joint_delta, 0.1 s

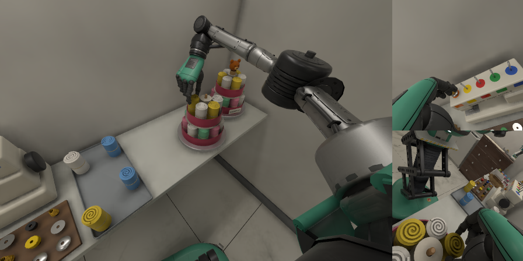R joints 96 30 -82 43 117 -109 -106, 565 -230 199, -1 -4 -100, -60 80 -2, 24, tips 15 19 124, 15 72 126, 6 43 70, -10 41 62, -22 40 55. L joints 113 105 -71 133 79 -97 54, 353 418 340, 1 0 -100, -86 -51 -1, 96, tips 15 12 123, 21 -106 124, 4 -106 125, -13 -107 122, -28 -104 102. Torso joints 238. Base. Head -24 39. Camera 135 -35 511, 62 -32 -72, -40 -91 5

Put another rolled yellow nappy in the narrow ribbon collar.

R485510507509502514495486t500503500i501497499m500500501r500500500l500500500 B500500500
